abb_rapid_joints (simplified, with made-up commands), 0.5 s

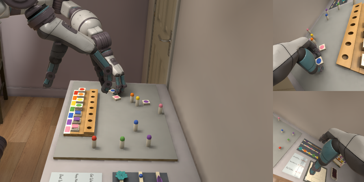R joints 42 94 14 108 90 -77 19, 616 -560 389, 0 0 -100, 100 0 0, 119, tips 21 -14 152, 30 130 154, 6 130 155. L joints 120 53 -105 109 71 -40 21, 727 140 32, 0 0 -100, -73 68 0, 41, tips 21 -27 153, 34 -88 155, 9 -88 154. Torso joints 387. Base. Camera 691 -1272 722, 10 89 -44, 99 -7 8
T_ROB_R: MoveAbsJ [42.1,93.7,13.9,107.8,89.6,-77.5,19.0], v10, fine, tool0;
T_ROB_R: g_MoveTo 119.0;
T_ROB_R: Set_thumb [21.3,-13.6,151.9];
T_ROB_R: Set_index [29.9,129.6,153.6];
T_ROB_R: Set_middle [5.7,130.3,154.5];
T_ROB_L: MoveAbsJ [119.6,53.0,-105.1,109.2,70.9,-39.7,21.4], v10, fine, tool0;
T_ROB_L: g_MoveTo 40.5;
T_ROB_L: Set_thumb [21.2,-27.2,153.3];
T_ROB_L: Set_index [33.6,-87.8,154.7];
T_ROB_L: Set_middle [9.1,-88.4,154.4];
Set_torso [386.7];
Set_base [0.0,0.0,0.0];

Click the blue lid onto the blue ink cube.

T_ROB_R: MoveAbsJ [41.8,94.1,13.9,107.7,89.8,-77.1,19.0], v10, fine, tool0;
T_ROB_R: Set_thumb [21.2,-13.5,151.9];
T_ROB_L: MoveAbsJ [119.4,53.0,-105.2,109.1,70.8,-39.6,21.4], v10, fine, tool0;
T_ROB_L: g_MoveTo 14.7;
T_ROB_L: Set_thumb [21.1,-36.0,152.7];
T_ROB_L: Set_index [33.9,-77.5,154.1];
T_ROB_L: Set_middle [9.1,-78.4,154.4];
Set_base [0.1,0.0,0.0];
